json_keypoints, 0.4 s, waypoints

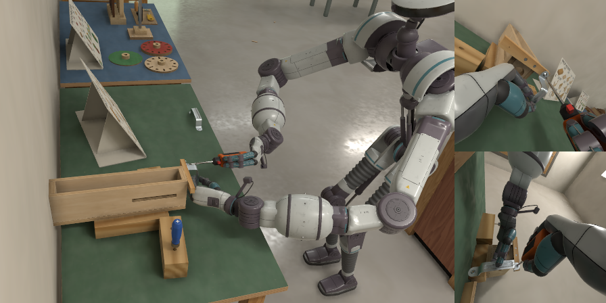R 770 117 966, 99 6 -10, -1 87 48, 36, tips 20 29 153, 29 84 155, 6 86 154. L 872 129 897, 5 -97 -26, -100 -5 0, 2, tips 21 -45 153, 29 -67 154, 6 -67 155. Base. Camera 1193 1219 1888, -29 -75 -60, -96 26 13
{"right": {"points": [651.3, 109.0, 978.0, 770.6, 92.3, 952.3, 770.3, 141.0, 979.3], "thumb": [19.9, 28.9, 152.5], "index": [28.9, 84.1, 154.6], "middle": [5.5, 85.9, 154.2]}, "left": {"points": [865.7, 244.7, 927.6, 860.9, 128.3, 896.7, 882.4, 129.4, 896.6], "thumb": [21.0, -45.1, 152.5], "index": [28.8, -67.2, 154.4], "middle": [5.8, -66.9, 154.5]}, "base": [0.0, 0.0, 0.000]}

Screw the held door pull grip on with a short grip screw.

{"right": {"points": [651.6, 108.9, 978.5, 770.9, 98.7, 956.5, 770.6, 134.6, 976.5], "thumb": [24.1, 67.7, 139.8], "index": [28.9, 58.6, 145.6], "middle": [6.3, 74.8, 150.2]}, "left": {"points": [866.6, 244.0, 927.7, 862.6, 127.7, 896.8, 882.6, 128.7, 896.7], "thumb": [22.7, -67.9, 143.7], "index": [29.1, -52.1, 148.3], "middle": [6.1, -59.3, 150.4]}, "base": [-0.2, 0.0, -0.001]}
